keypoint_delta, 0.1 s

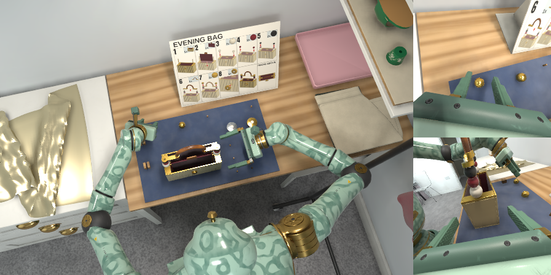R 80 1289 371, -91 33 -23, -24 1 97, 110. L -225 1315 495, 15 79 59, 97 -1 -23, 45. Base. Camera 1386, 0 95 31, 100 0 0

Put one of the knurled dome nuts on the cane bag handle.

R488505496499500501499498501 L500510500496500500504500498 B500500500
